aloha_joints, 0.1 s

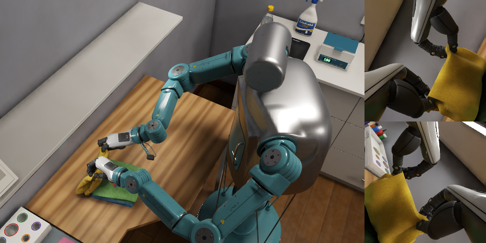R joints 72 9 -85 84 -5 -75 67, 632 2 161, 56 -22 -80, 82 27 50, 0, tips 15 41 123, 23 57 126, 3 56 125. L joints 55 33 -55 90 25 -31 12, 660 118 162, 59 -7 -80, -60 63 -50, 0, tips 18 -42 123, 21 -58 126, 5 -54 124. Torso joints 303. Base. Camera 397 796 1272, -4 -64 -76, -100 2 4
[0.963, 0.578, -0.967, 1.568, 0.438, -0.544, 0.207, 0.00, 0.018, -0.042, 0.123, 0.021, -0.058, 0.126, 0.005, -0.054, 0.124, 1.251, 0.156, -1.489, 1.467, -0.093, -1.315, 1.162, 0.00, 0.015, 0.041, 0.123, 0.023, 0.057, 0.126, 0.003, 0.056, 0.125, 0.303, 0.000, 0.000, 0.000]

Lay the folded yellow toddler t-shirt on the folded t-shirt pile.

[0.942, 0.586, -0.960, 1.587, 0.422, -0.547, 0.215, 0.00, 0.020, -0.070, 0.108, 0.019, -0.034, 0.114, 0.005, -0.045, 0.119, 1.243, 0.156, -1.495, 1.480, -0.101, -1.330, 1.168, 0.00, 0.020, 0.071, 0.107, 0.019, 0.033, 0.114, 0.004, 0.045, 0.119, 0.303, 0.000, 0.000, 0.000]
